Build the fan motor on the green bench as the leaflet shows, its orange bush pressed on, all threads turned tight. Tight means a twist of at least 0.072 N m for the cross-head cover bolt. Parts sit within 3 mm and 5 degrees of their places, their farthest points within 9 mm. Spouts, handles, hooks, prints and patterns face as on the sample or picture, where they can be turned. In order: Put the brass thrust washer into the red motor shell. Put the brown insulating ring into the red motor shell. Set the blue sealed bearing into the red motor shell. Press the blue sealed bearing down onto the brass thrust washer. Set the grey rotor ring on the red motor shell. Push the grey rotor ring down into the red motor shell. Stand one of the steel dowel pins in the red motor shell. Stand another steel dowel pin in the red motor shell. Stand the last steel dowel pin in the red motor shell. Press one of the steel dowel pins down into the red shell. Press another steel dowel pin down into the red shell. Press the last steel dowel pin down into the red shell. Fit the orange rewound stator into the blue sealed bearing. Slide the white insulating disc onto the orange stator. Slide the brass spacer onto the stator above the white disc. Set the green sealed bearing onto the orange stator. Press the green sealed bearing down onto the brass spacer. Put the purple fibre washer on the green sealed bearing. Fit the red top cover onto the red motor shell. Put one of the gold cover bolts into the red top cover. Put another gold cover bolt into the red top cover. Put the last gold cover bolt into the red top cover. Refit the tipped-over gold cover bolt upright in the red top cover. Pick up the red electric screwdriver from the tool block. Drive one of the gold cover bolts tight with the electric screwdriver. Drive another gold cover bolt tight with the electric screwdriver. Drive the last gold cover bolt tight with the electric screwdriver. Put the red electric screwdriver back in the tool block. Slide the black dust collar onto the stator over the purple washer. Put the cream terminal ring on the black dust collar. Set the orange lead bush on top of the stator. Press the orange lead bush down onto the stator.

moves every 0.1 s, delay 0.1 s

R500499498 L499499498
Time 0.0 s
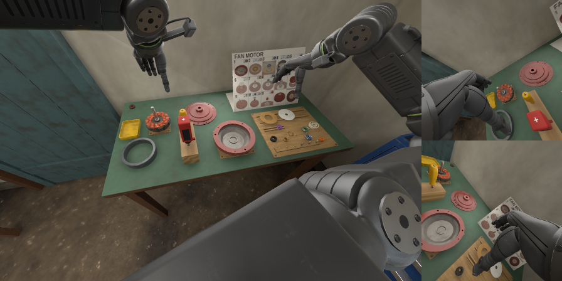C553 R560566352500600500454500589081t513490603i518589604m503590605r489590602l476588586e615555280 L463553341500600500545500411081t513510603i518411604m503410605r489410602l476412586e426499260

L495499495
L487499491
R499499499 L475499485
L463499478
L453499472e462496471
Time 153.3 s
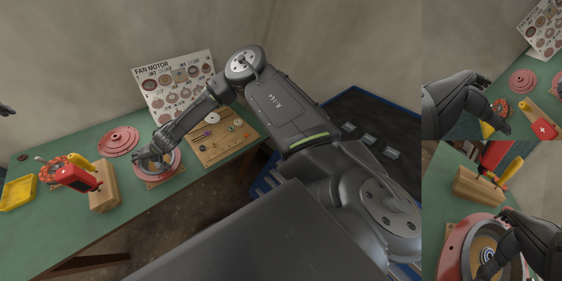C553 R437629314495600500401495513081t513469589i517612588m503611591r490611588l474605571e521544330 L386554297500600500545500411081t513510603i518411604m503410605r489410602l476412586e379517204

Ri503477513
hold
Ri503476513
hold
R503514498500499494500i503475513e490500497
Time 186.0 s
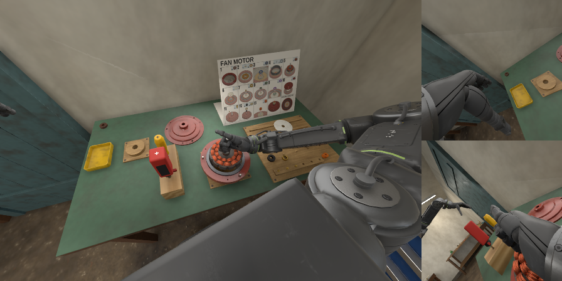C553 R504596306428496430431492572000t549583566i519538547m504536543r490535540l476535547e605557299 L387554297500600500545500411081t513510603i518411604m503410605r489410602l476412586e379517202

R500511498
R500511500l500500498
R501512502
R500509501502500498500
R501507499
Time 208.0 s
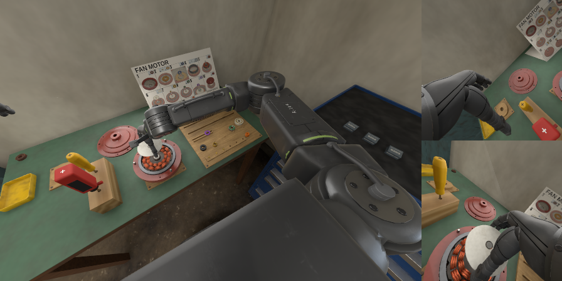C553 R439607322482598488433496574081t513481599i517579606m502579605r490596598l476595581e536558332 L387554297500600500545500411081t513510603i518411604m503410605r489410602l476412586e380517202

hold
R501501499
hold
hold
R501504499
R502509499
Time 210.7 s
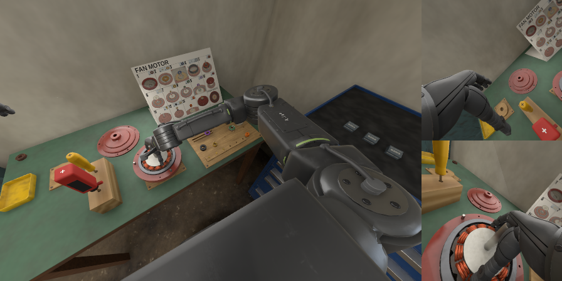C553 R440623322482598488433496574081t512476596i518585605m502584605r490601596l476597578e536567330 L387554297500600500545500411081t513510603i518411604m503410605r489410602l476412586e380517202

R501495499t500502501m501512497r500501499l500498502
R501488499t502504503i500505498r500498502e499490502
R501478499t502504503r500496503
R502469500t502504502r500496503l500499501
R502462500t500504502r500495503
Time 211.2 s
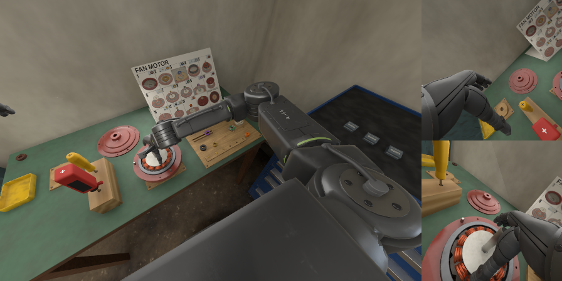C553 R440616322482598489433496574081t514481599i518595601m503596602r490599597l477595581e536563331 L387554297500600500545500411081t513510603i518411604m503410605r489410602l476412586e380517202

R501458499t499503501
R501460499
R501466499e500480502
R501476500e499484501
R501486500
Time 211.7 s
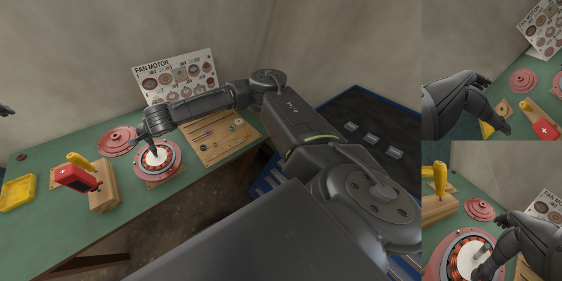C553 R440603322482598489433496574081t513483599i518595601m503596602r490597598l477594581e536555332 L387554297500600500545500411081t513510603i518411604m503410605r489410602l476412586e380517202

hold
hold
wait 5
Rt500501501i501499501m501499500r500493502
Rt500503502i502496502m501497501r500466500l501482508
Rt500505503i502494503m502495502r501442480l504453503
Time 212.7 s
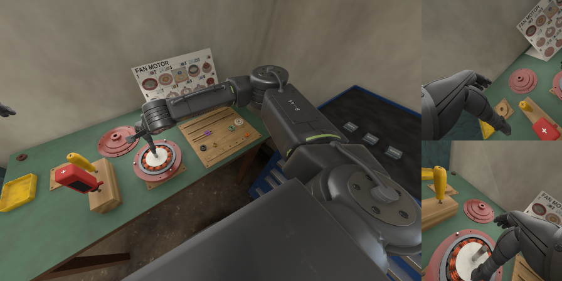C553 R440602322482598488433496574081t513484600i519594602m504595602r490586601l477591584e536554332 L387554297500600500545500411081t513510603i518411604m503410605r489410602l476412586e380517202

Rt500506503m501495503r502447459l506441480
Rt500504502r502471461l504458462
Rr501493478l502484466
Rl500498486
Rr500500495l501500496
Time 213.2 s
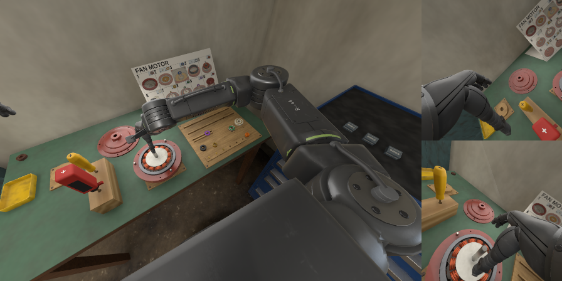C553 R440602322482598488433496574081t513489603i520590604m505590605r492534560l482532553e536554332 L387554297500600500545500411081t513510603i518411604m503410605r489410602l476412586e380517202

Rl500500498
R502499500t500507501i500494501m500497500
R508502502501498500500t500512501i500487501m500492500
R516505504502496499500t500512501i500484501m500488500
R528510508502492498500t500513500i500486500m501488500
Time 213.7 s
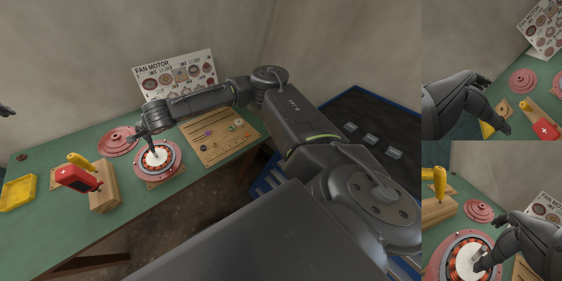C553 R442602323482598489432496573068t513500604i520578605m505583605r492534556l482533551e539555333 L387554297500600500545500411081t513510603i518411604m503410605r489410602l476412586e380517202

R537514512503490498500t500513500i500487500m501488500
R546518516503487497500t500513500i500488500m500488500
R553521519504485497500t500507500i500495500m500488500e555500494
R557523520504484496500t500505500i500496500m500490500e558497491
R558523520504484496500t500503500m500495500e557498487
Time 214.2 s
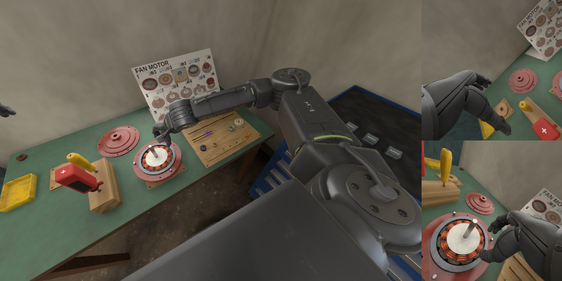C553 R457609329487599491421496561039t513514604i520564605m505566605r492534556l482533551e558555331 L387554297500600500545500411081t513510603i518411604m503410605r489410602l476412586e380517202

R558522520504484496500t500501500i500499500m499500500e554498484
R558523520504484496500t500506499i500497500m500498499r500500498l501501498e550497482
R558524520505484496500t500499500i500501500m500499500r500500499l501500500e546496481
R557523520505484496500t500504500i500498500m500497500l500500499e540495481
R554522519505484496500t500499500i500501500m500500501r500500501l500500501e534496482
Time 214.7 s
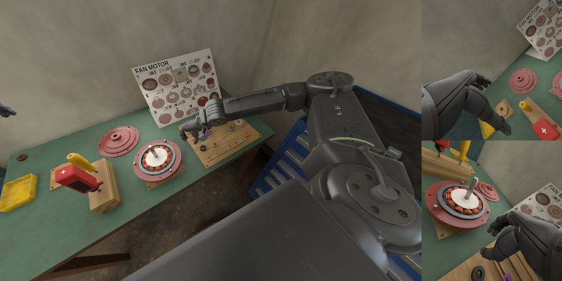C553 R484620338495600496408497538032t513517604i520562605m505562605r492534555l482533550e579554324 L387554297500600500545500411081t513510603i518411604m503410605r489410602l476412586e380517202

R550521517504485497500e529497483
R543521514503488497500
R535520512503490498500
R526518508502493498500
R518516505
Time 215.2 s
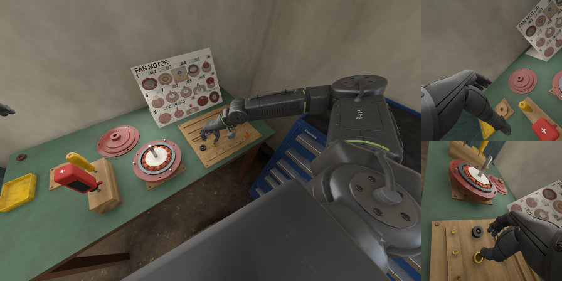C553 R501628344499600500403499522033t513517604i520562605m505562606r492534555l482533550e588554318 L387554297500600500545500411081t513510603i518411604m503410605r489410602l476412586e380517202

R510511502
hold
hold
hold
hold
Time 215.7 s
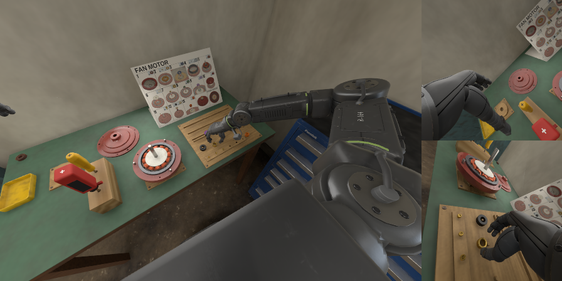C553 R503631345500600500402500521033t513517604i520562605m505562606r492534555l482533550e589555317 L387554297500600500545500411081t513510603i518411604m503410605r489410602l476412586e380517202

hold
hold
R499499499
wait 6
R500505499
R500510499
R500513499
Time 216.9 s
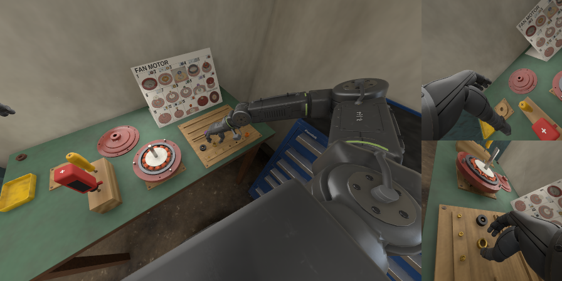C553 R503633345500600500402500521033t513517604i520562605m505562606r492534555l482533550e588555318 L387554297500600500545500411081t513510603i518411604m503410605r489410602l476412586e380517202

R500513499
R500511499
R500509499
hold
hold
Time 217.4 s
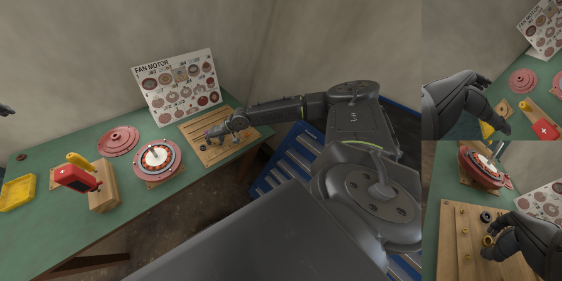C553 R503637345500600500402500521033t513517604i520562605m505562606r492534555l482533550e586557319 L387554297500600500545500411081t513510603i518411604m503410605r489410602l476412586e380517202

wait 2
Rt500502500i500498500m500496499
Rt500508500i500492500m500491499
Rt500504500i500495500m500499499
Rt500505500i500498500m500498500r500500499l500500499
Rt500500501i500499500m500499500r500501500l501500500
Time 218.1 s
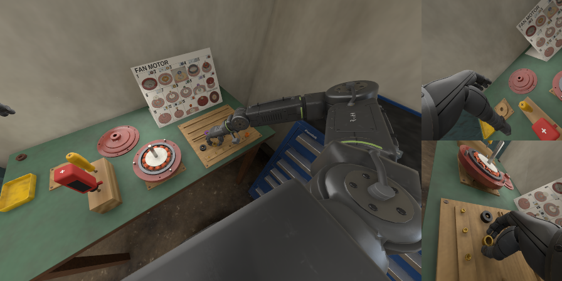C553 R503637345500600500402500521023t513522604i520556605m505557605r492534555l482533550e586557319 L387554297500600500545500411081t513510603i518411604m503410605r489410602l476412586e380517202

Rt500503500i500496500m500496500r500500501
Rt500504500m500496500r500500501
Rt500505500i500496500m500496500
Rt500504499i500499500m500499500r500500499
Rt500508498i500498499m500498499r500500498l500500498
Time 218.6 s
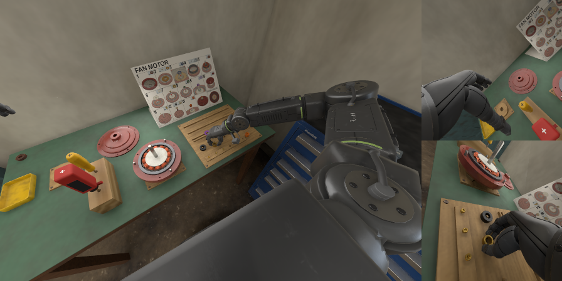C553 R503637345500600500402500521018t513524605i520554606m505555605r492534556l483533550e586557319 L387554297500600500545500411081t513510603i518411604m503410605r489410602l476412586e380517202

Rt501512496i499496498m500496498r500500497
Ri499495498l500500498
Rt501512497i499494499m500494498r500500498l500500498
Rt501511497m500493498r500500498
Rr500500498l501500498
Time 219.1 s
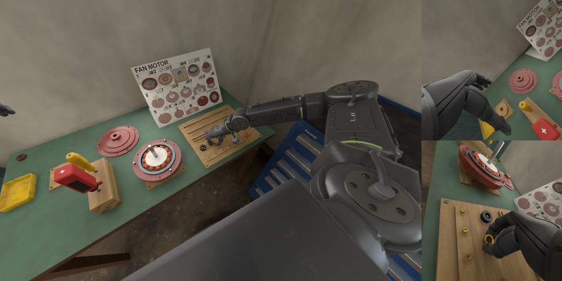C553 R503637345500600500402500521017t513525604i520554605m505555605r492534552l482533547e586557319 L387554297500600500545500411081t513510603i518411604m503410605r489410602l476412586e380517202

Ri499494498r500500498
Rr500500498l500500498
hold
Rr500500498l500500498
R501494499
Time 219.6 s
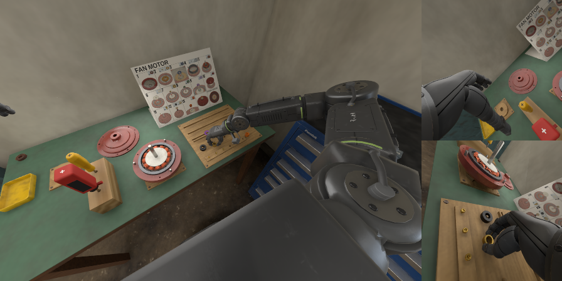C553 R503637345500600500402500521016t513525604i520554605m505554605r492534549l482533545e586557319 L387554297500600500545500411081t513510603i518411604m503410605r489410602l476412586e380517202

R501485499
R498472498r500501499l500501499
R492460496500499500500e505486498
R481455492e496484504
R465456487500498500500e484484512
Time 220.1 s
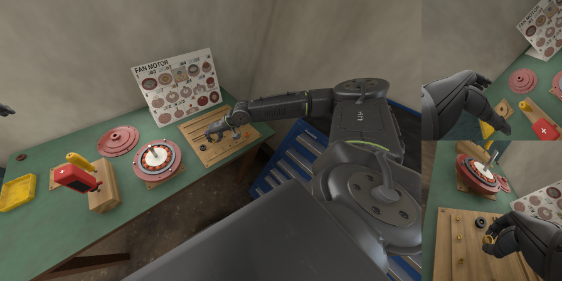C553 R500626344500600500402500520016t513525604i520554605m505554605r492534548l482534543e588553318 L387553297500600500545500411081t513510603i518411604m503410605r489410602l476412586e380517202

R452460482500498500500r499501499l500501499
R443465479500497500500
R440468478
R439471477500498500500
R438471477501498500500e444486521
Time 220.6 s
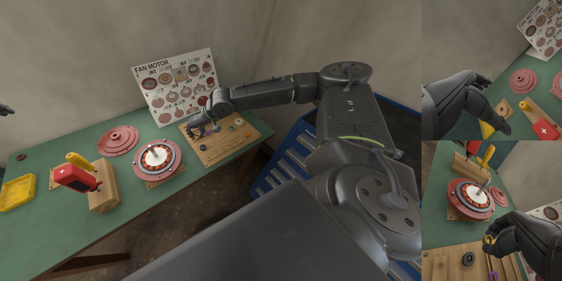C553 R478611337500600500402501517016t513525604i520554605m505554605r491535547l482535543e573548327 L387553297500600500545500411081t513510603i518411604m503410605r489410602l476412586e380517202

R438471476500497501500e443485517
R440472477e442484513
R444474478500498501500
R449477480
R454481482500498501500
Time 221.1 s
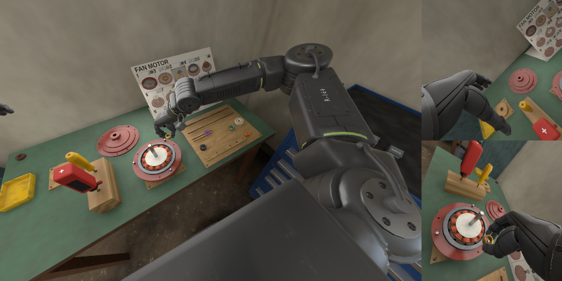C553 R454600328500600500401500514016t513525604i520554605m505554605r491535547l482535543e550541332 L387553297500600500545500411081t513510603i518411604m503410605r489410602l476412586e380516202

R460487484
R466494487
R475501490
R484507493
R492508496
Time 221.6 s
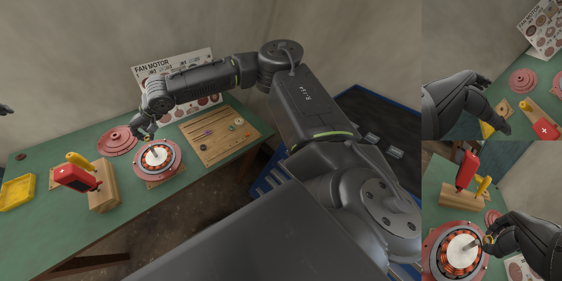C553 R440598323500600500401500513016t513525604i520554605m505554605r491535547l482535543e537541332 L387553297500600500545500411081t513510603i518411604m503410605r489410602l476412586e380516202

R498505498501500500500
hold
hold
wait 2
Rm499493497r500501499
R502500500
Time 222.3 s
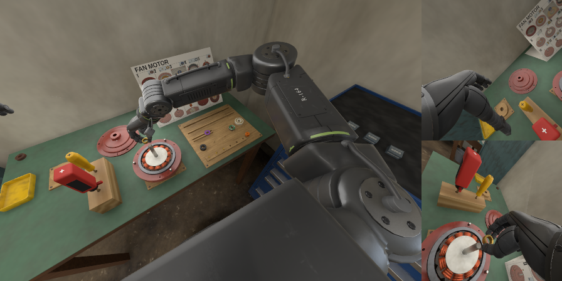C553 R439599323500600500401500513016t513525604i520554605m505554605r491535547l482535543e535542332 L387553297500600500545500411081t513510603i518411604m503410605r489410602l476412586e380517202

hold
R502500500
hold
hold
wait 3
R505501496
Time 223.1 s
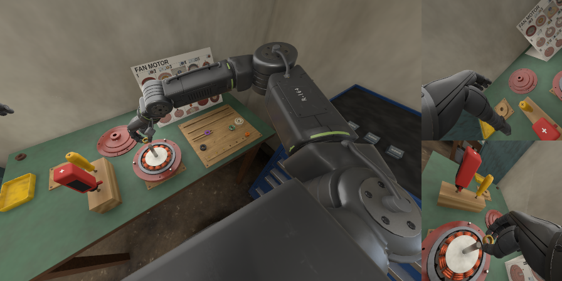C553 R439600323500600500401500513016t513525604i520554605m504554605r491536547l482535542e536542332 L387553297500600500545500411081t513510603i518411604m503410605r489410602l476412586e380516202

R508504493500499501500
R508506493
R506507495e501500500
R504506497
R502504499
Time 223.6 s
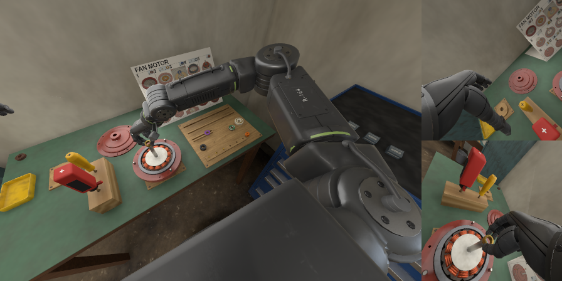C553 R441602321499600500401499512016t513525604i520554605m504554605r491536547l482535542e537542332 L387553297500600500545500411081t513510603i518411604m503410605r489410602l476412586e380517202

R501503499
R501502500
R501503499
R502503499
R502504499
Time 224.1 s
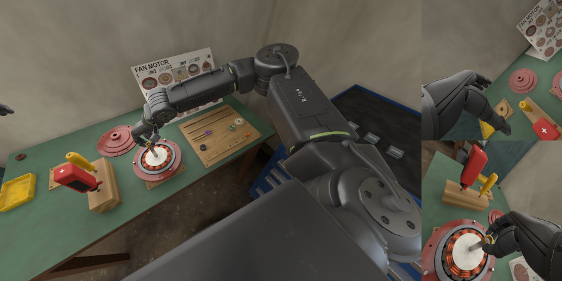C553 R441604321499600500401499512016t513525604i520554605m504554605r491536547l482535542e537543332 L387553297500600500545500411081t513510603i518411604m503410605r489410602l476412586e380517202

R502503500
R501502500
hold
hold
hold
R501505499
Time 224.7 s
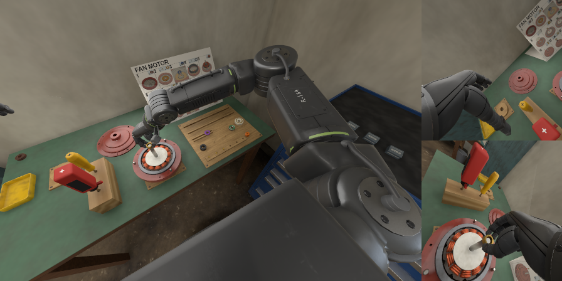C553 R441605321499600500401499512016t513525604i520554605m504554605r491536547l482535542e537544332 L387553297500600500545500411081t513510603i518411604m503410605r489410602l476412586e380517202

R501511499
R502518499
R502522499
R502525499
R502526499t500511497m501493497
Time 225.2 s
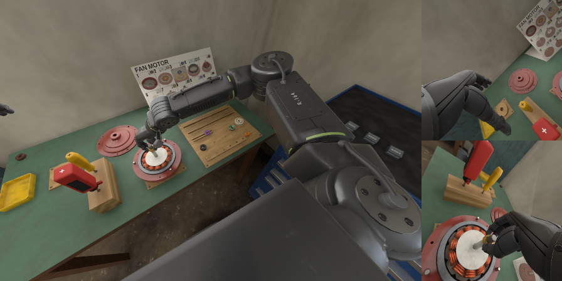C553 R442612321500600500401500512016t513525604i520554605m504554605r491536547l482535542e536548332 L387553297500600500545500411081t513510603i518411604m503410605r489410602l476412586e380517202

R502525499500500500500
R502523499
R501518499
R501514499
R501508499
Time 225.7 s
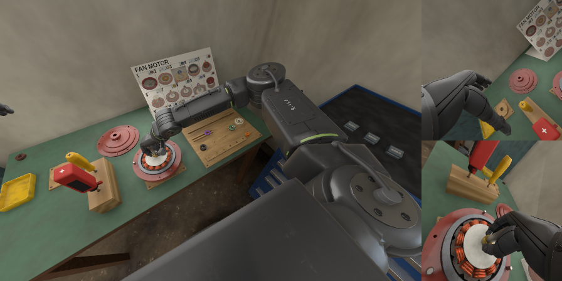C553 R442621321500600500401500512016t513525605i520553605m506554605r491536547l482535542e535554332 L387553297500600500545500411081t513510603i518411604m503410605r489410602l476412586e380517202

hold
hold
hold
Rt500509498i499496499m500495498
Rt500503499i500499499m500498499
Rt500499500i500501500m500501500
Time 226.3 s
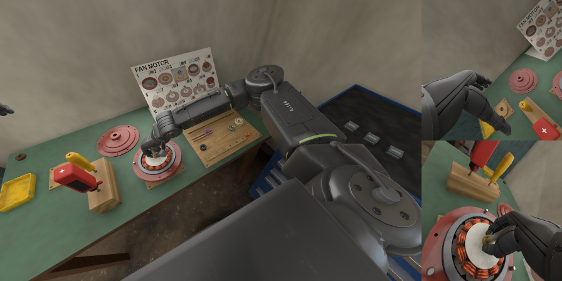C553 R442622321500600500401500512018t513524605i520554605m506554605r491536547l482535542e535555332 L387553297500600500545500411081t513510603i518411604m503410605r489410602l476412586e380517202

R501498499t500499500i500502500m500501500
Rt500499500i500502500m500502500
Rt500498500i500503500m500502500
Rt500494500i500505500m500506500r500499501l500500501
Rt500489499i500511500m500511500l501498502
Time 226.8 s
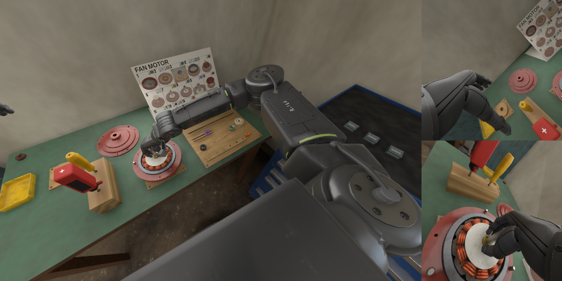C553 R442622321500600500401500512024t513521605i520558605m506557605r491536547l482535543e535555332 L387553297500600500545500411081t513510603i518411604m503410605r489410602l476412586e380517202

Rr500500504l500499503
Rt500493500r500499504l500499505
Rr500499506l500499505
hold
Rr500499504l501499502
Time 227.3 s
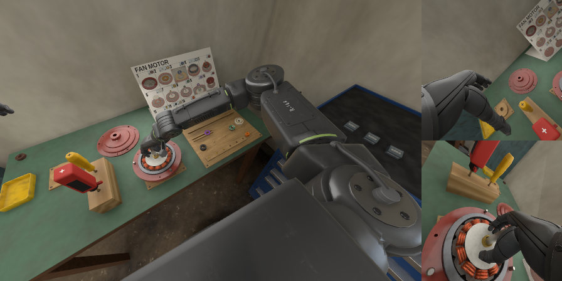C553 R442622321500600500401500512044t513510605i520567605m506567605r492534554l482533549e535555332 L387553297500600500545500411081t513510603i518411604m503410605r489410602l476412586e380517202

Rr500500502l501500501
hold
R502494500
R502487500
R501478499e502483501
R501470499
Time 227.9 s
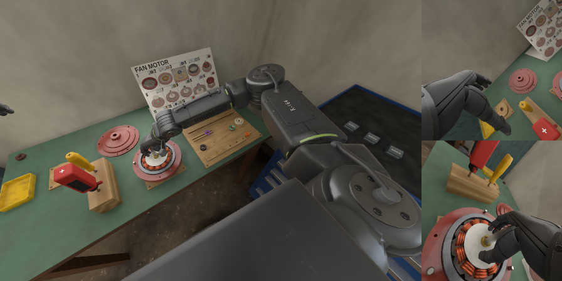C553 R442618321500600500401500512044t513510605i520567605m506567605r492534555l482533550e536552332 L387553297500600500545500411081t513510603i518411604m503410605r489410602l476412586e380517202

R501460499
R502453500
R509451504
R518454509
R533472519
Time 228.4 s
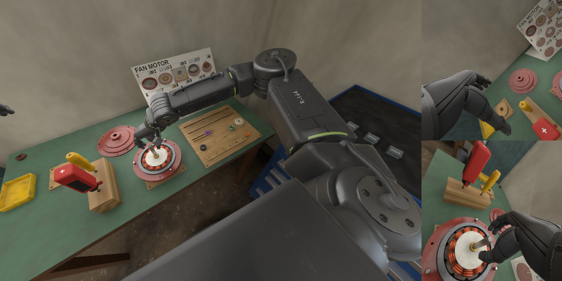C553 R443603322499600500401499512044t513510605i520567605m506567605r492534555l482533550e540542332 L387553297500600500545500411081t513510603i518411604m503410605r489410602l476412586e380517202

R547491527e548497498
R556507533e554503495
R560514535
R560517536
R560517536
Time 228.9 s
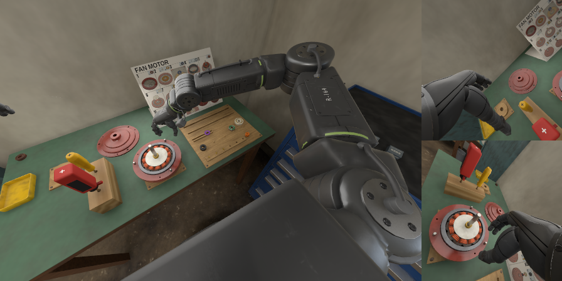C553 R465601335499600500401499512044t513510605i520567605m506567605r492534555l482533550e562543330 L387553297500600500545500411081t513510603i518411604m503410605r489410602l476412586e380516202

R560519535
R560519535e544512483
R560519535e539510482
R560518536
R560518536
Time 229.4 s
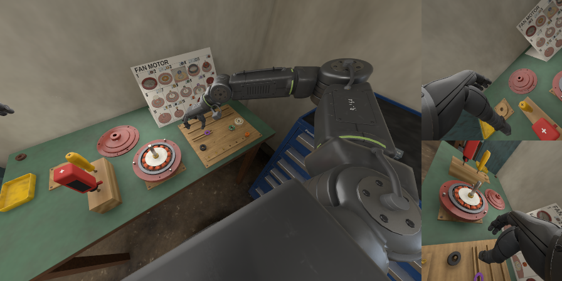C553 R489610350499600500401499512044t513510605i520567605m506567605r492534555l482533550e580549323 L387554297500600500545500411081t513510603i518411604m503410605r489410602l476412586e380517202

R560518536
R560518535
R559519535
R555521533
R550524530e504507497
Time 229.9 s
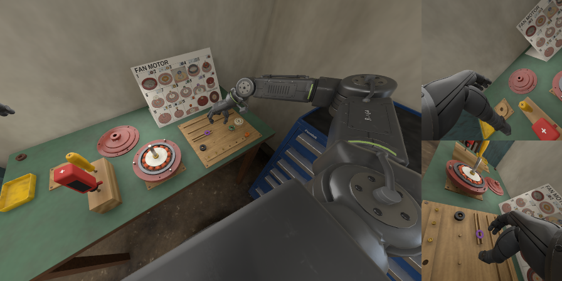C553 R511617364499600500401499512044t513510605i520567605m506567605r492534555l482533550e590554316 L387553297500600500545500411081t513510603i518411604m503410605r489410602l476412586e380517202

R540527524
R530530517
R519528510
R510523505
R505515502
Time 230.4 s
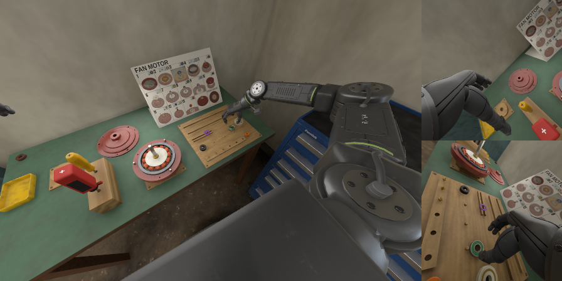C553 R525628372499600500401499512044t513510605i520567605m506567605r492534555l482533550e589557316 L387554297500600500545500411081t513510603i518411604m503410605r489410602l476412586e380517202

R502507500
hold
hold
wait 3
R499498499
hold
